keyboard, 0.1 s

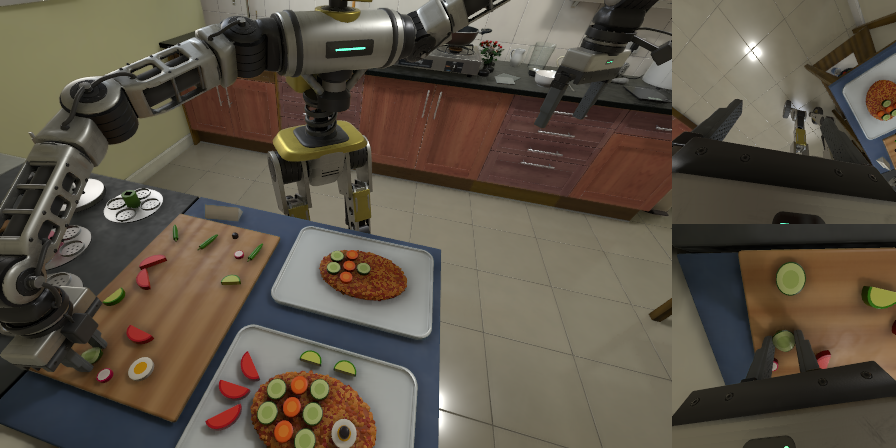R -395 530 221, 0 100 0, 5 0 100, 29. L 470 235 592, 0 100 0, -91 0 -43, 110. Base. Camera 1357, 3 68 73, 100 -5 0

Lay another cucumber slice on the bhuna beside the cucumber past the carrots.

R> r7 x1
